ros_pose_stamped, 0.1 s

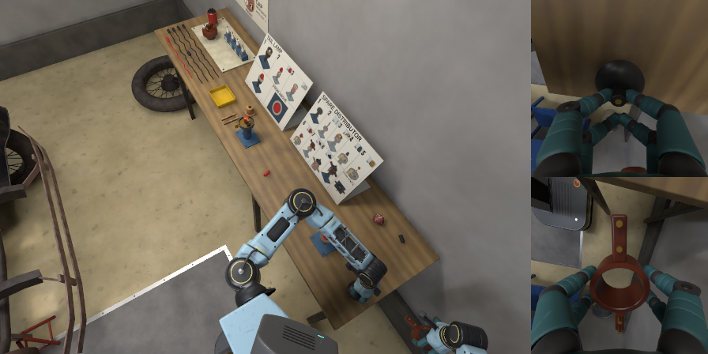R 530 -198 118, 0 0 -100, 98 21 0, 58, tips 19 -37 131, 19 37 131, -19 40 131, -19 -39 131. L 452 13 70, 4 -21 -98, 98 17 0, 13, tips 18 14 130, 19 -15 131, -19 -4 128, -19 5 128. Base. Camera 62 67 1219, 24 42 -87, 87 -50 0
right_pose: {position: {x: 0.5299, y: -0.1982, z: 0.1180}, orientation: {x: -0.630, y: -0.777, z: 0.002, w: 0.002}}
right_gripper: {position: 0.0582}
right_thumb: {thumb_x: 0.0187, thumb_y: -0.0369, thumb_z: 0.1305}
right_index: {index_x: 0.0186, index_y: 0.0375, index_z: 0.1311}
right_middle: {middle_x: -0.0186, middle_y: 0.0399, middle_z: 0.1311}
right_ring: {ring_x: -0.0186, ring_y: -0.0395, ring_z: 0.1311}
left_pose: {position: {x: 0.4524, y: 0.0134, z: 0.0703}, orientation: {x: 0.639, y: 0.762, z: -0.067, w: 0.081}}
left_gripper: {position: 0.0127}
left_thumb: {thumb_x: 0.0180, thumb_y: 0.0135, thumb_z: 0.1297}
left_index: {index_x: 0.0186, index_y: -0.0154, index_z: 0.1305}
left_middle: {middle_x: -0.0186, middle_y: -0.0043, middle_z: 0.1278}
left_ring: {ring_x: -0.0186, ring_y: 0.0053, ring_z: 0.1278}
base: {forward: 0.0000, left: 0.0000, turn_left: 0.000}

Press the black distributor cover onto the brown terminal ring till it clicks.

right_pose: {position: {x: 0.5225, y: -0.1713, z: 0.1402}, orientation: {x: -0.454, y: -0.891, z: 0.001, w: -0.002}}
right_gripper: {position: 0.0428}
right_thumb: {thumb_x: 0.0186, thumb_y: -0.0223, thumb_z: 0.1285}
right_index: {index_x: 0.0206, index_y: 0.0135, index_z: 0.1261}
right_middle: {middle_x: -0.0166, middle_y: 0.0119, middle_z: 0.1252}
right_ring: {ring_x: -0.0166, ring_y: -0.0125, ring_z: 0.1261}
left_pose: {position: {x: 0.4303, y: 0.0493, z: 0.1109}, orientation: {x: 0.639, y: 0.762, z: -0.068, w: 0.080}}
left_gripper: {position: 0.0000}
left_thumb: {thumb_x: 0.0181, thumb_y: -0.0122, thumb_z: 0.1148}
left_index: {index_x: 0.0186, index_y: 0.0238, index_z: 0.1036}
left_middle: {middle_x: -0.0186, middle_y: 0.0263, middle_z: 0.1041}
left_ring: {ring_x: -0.0186, ring_y: -0.0252, ring_z: 0.1050}
base: {forward: 0.0000, left: 0.0001, turn_left: 0.000}
